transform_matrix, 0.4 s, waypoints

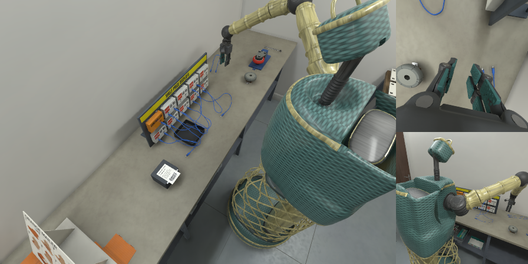R 838 -448 965, -2 5 -100, 100 4 -2, 34. Base. Camera 14 668 1912, 43 -41 -81, -72 -69 -4
matrix: -0.036 0.999 -0.019 0.838 0.998 0.037 0.050 -0.448 0.051 -0.017 -0.999 0.965; gripper: 0.034
base: 0.000 0.000 0.000

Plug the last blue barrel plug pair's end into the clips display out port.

matrix: -0.458 0.888 -0.036 0.953 0.887 0.459 0.049 -0.490 0.060 -0.009 -0.998 0.916
